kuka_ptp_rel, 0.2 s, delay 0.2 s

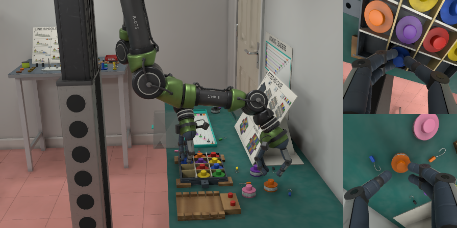R joints -3 1 80 -28 -50 -134, 520 -235 68, 0 0 -100, -86 50 0, 28, tips 0 -23 145, 12 22 147, -12 22 146. L joints -54 -15 92 20 -42 149, 253 -60 46, -1 2 -100, 26 -97 -2, 11, tips 0 14 145, 12 -12 147, -12 -15 146. Torso joints 814. Base. Camera 173 -1568 721, 2 95 -32, 100 -3 -3

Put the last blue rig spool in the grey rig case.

L: GRIP(19.0)
L: SET_thumb({thumb_x 0.0, thumb_y 1.2, thumb_z 0.0})
L: SET_index({index_x 0.0, index_y -1.2, index_z 0.1})
L: SET_middle({middle_x 0.0, middle_y -1.3, middle_z 0.1})
